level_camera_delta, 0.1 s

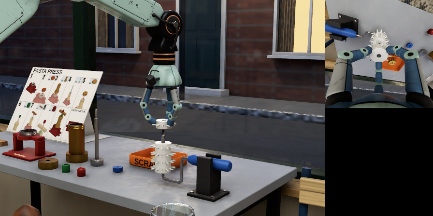R 5 223 1255, 1 100 1, -62 0 78, 37, tips 0 -26 146, 24 14 146, -22 13 146. Base. Camera 403, 0 15 99, 100 0 0

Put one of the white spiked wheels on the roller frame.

R499509500500500500485t500513495i484491493m516491492 B500500500
